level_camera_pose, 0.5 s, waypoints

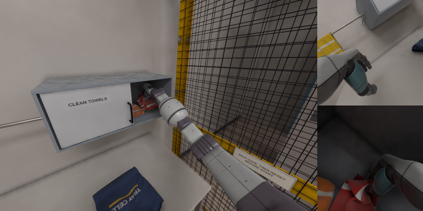R -124 278 961, -31 63 71, -31 -77 56, 4, tips 21 37 153, 30 61 155, 4 61 155. L -577 624 87, -19 88 43, 35 47 -81, 60, tips 21 -18 153, 30 -99 154, 6 -98 155. Base. Head -18 22. Camera 798, 0 37 93, 100 0 0
R469569490469563571469423556004t500500500i500500500m500500500 L356656272481588543535547419060t500500500i500500500m500500500 B500500500 E500500

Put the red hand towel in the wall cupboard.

R466575495477576561463435567000t504533488i498478489m502488494 L356656272481588543535547419061t500501500m500499500
